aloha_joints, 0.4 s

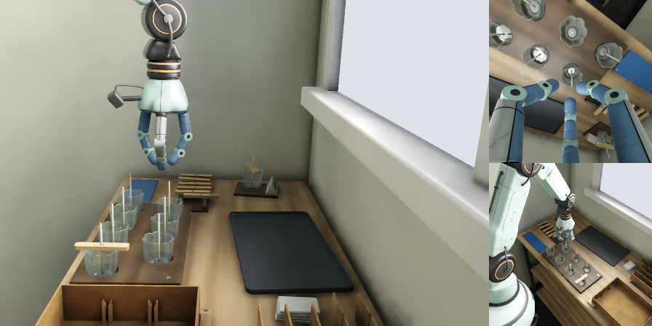R joints -12 19 121 -3 33 -75, 384 82 144, -1 0 -100, 1 100 0, 25, tips 0 -27 147, 15 9 147, -14 8 147. Torso joints 282. Base. Camera 475 -847 390, 6 96 -26, 100 -5 4
[-0.205, 0.331, 2.119, -0.055, 0.571, -1.312, 0.17, 0.000, -0.027, 0.147, 0.015, 0.009, 0.147, -0.014, 0.008, 0.147, 0.282, 0.000, 0.000, 0.000]

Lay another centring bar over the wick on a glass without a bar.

[-0.378, 0.464, 1.941, -0.075, 0.617, -1.125, 0.18, 0.000, -0.027, 0.147, 0.015, 0.009, 0.147, -0.015, 0.009, 0.147, 0.282, 0.000, 0.000, 0.000]
